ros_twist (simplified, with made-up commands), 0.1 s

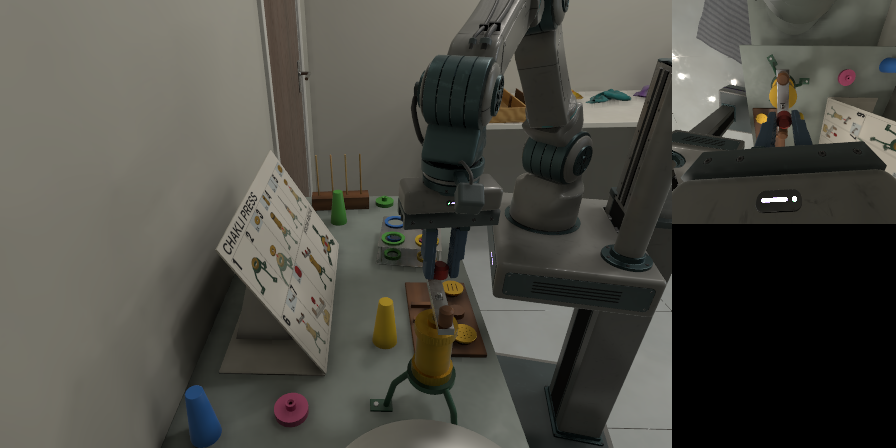R 285 512 275, 0 -1 -100, 96 30 0, 21. Base. Camera 291 984 607, 23 -83 -50, -97 -25 -4

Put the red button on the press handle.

twist: {linear: {x: -0.006, y: 0.003, z: -0.003}, angular: {x: 0.00, y: 0.00, z: 0.00}}
gripper: {position: 0.000}
cmd_vel: {linear: {x: 0.000, y: 0.000}, angular: {z: 0.00}}
